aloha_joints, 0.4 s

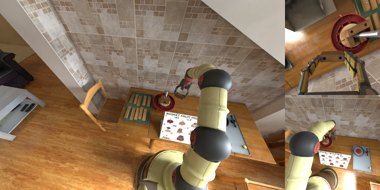R joints 11 33 26 70 2 51 18, 706 -128 958, 0 2 -100, 50 87 2, 87. Torso joints 265. Base. Camera 55 196 1749, 61 6 -79, 9 -100 0
[0.198, 0.568, 0.454, 1.222, 0.031, 0.893, 0.308, 0.66, 0.265, 0.000, 0.000, 0.000]

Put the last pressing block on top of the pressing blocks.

[0.026, 0.613, 0.432, 1.169, 0.007, 0.920, 0.154, 0.59, 0.265, 0.000, 0.000, 0.000]
